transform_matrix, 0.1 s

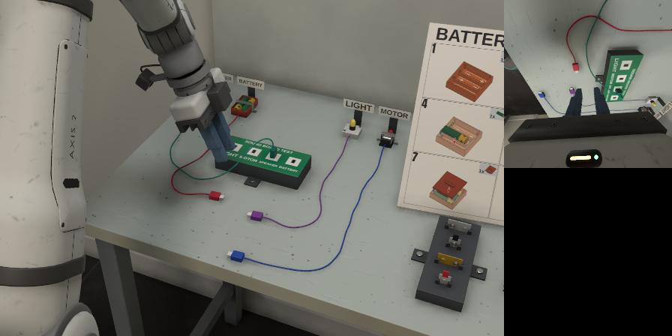R 552 -156 90, -7 -34 -94, 95 -32 5, 22. Camera -281 -212 680, 80 1 -60, 0 -100 -1
matrix: 0.317 0.946 -0.069 0.552 0.884 -0.320 -0.342 -0.156 -0.345 0.047 -0.937 0.090; gripper: 0.022

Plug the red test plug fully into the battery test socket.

matrix: 0.268 0.952 -0.147 0.544 0.787 -0.305 -0.537 -0.138 -0.556 0.028 -0.831 0.076
